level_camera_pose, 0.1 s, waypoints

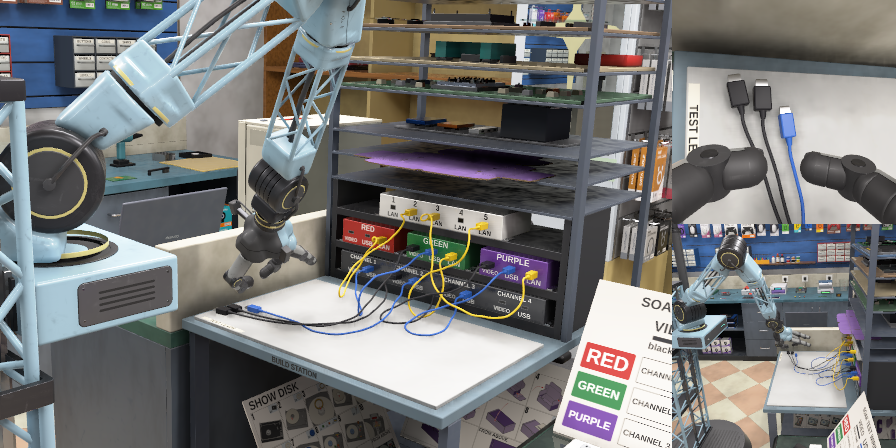R -148 486 1573, -19 82 54, 70 -27 66, 21, tips 0 -23 158, 30 122 159, 0 21 160, -30 125 157. Base. Camera 579, 1 23 97, 100 -3 0
R463621643481582554570473566021t500500500i500500500m500500500r500500500 B500500500

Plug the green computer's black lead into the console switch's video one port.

R461624643479580556575476562022i500504495
